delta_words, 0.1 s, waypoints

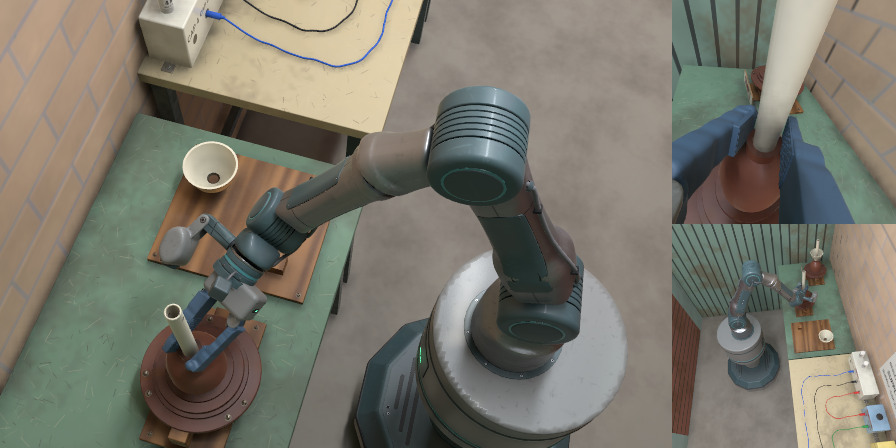R -206 1131 340, -62 43 -65, -72 0 69, 32. Camera 2063, 3 90 44, 100 -3 0

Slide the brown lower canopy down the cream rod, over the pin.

R down 14 tipright 1 close 30
